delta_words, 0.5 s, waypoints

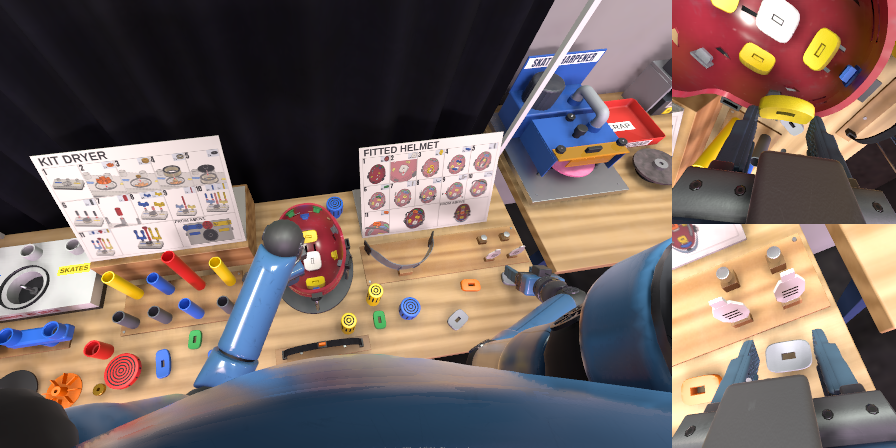R 531 901 338, 3 77 64, 100 0 -5, 59. L -123 779 297, -11 99 10, 48 14 -87, 53. Base. Head -8 61. Camera 965, 0 88 48, 100 0 0

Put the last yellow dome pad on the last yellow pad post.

R away 1 L right 63 down 71 away 76 tipnear 1 cw 18 tipright 15 close 10 B500500500 E500500
